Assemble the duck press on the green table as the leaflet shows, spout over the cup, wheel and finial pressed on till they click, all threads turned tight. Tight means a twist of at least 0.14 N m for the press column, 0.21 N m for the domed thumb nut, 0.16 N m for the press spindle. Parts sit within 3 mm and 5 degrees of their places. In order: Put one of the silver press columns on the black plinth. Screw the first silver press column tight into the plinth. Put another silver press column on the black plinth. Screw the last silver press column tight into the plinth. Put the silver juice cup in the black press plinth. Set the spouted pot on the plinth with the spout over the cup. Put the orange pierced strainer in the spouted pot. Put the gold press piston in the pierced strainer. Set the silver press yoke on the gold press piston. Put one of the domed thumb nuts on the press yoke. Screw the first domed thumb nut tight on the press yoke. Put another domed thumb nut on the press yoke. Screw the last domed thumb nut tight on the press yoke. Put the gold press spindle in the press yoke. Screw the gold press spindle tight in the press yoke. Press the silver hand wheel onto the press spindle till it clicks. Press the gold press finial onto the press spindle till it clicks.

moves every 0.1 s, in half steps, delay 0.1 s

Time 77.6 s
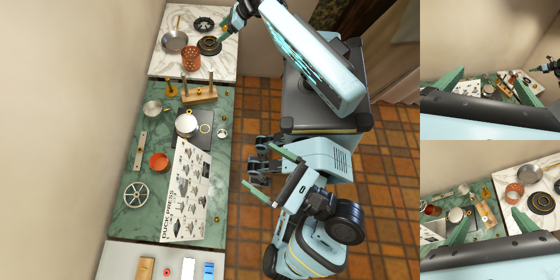C568 R505654441436577507511500599091e571656493 L530616282421514559559492581110e560677215

B530524559
B526520550
B520515539
B513510526
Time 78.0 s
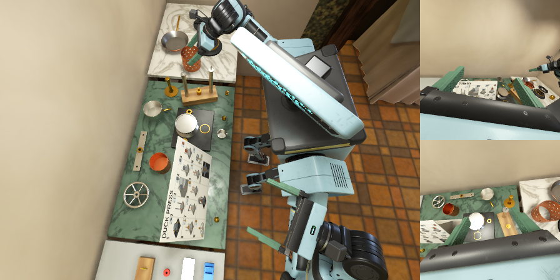C568 R475654411436577495492500600091e531656473 L530616258411514544543492590110e571677199

B506505512
hold
hold
hold
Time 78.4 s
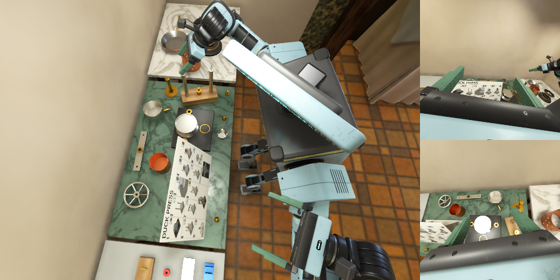C568 R469654402436577492488500599091e521655467 L531616252409514539539492592110e575677195

hold
hold
L500500500
hold
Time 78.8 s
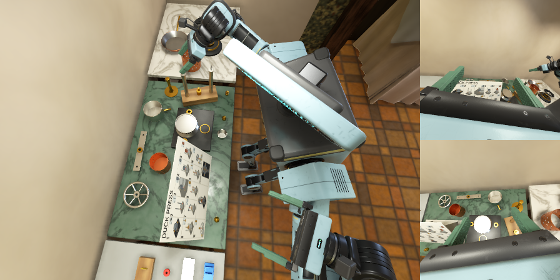C568 R469654402436576492488500599091e521656467 L531616253409514539539492592110e575677195

hold
hold
E497501
E480504
E452510
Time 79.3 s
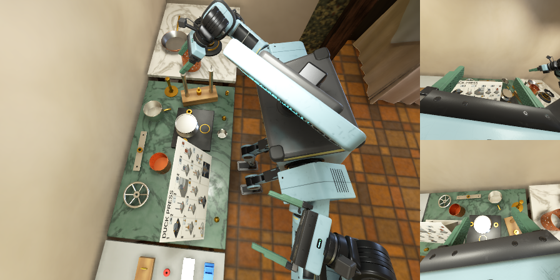C568 R469654402436576492488500599091e521656467 L531616253409514539539492592110e575677195

E419516
E388522
E366527
E354529
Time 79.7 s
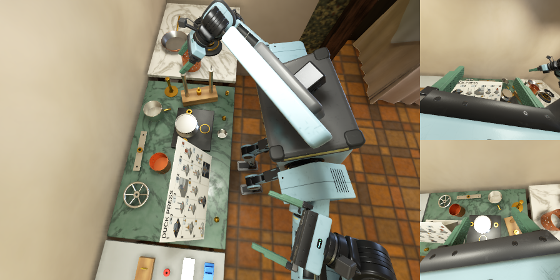C568 R469654402436576492488500599091e521656467 L531616253409514539539493592110e575677195

E354529
E366527
E388523
E420516
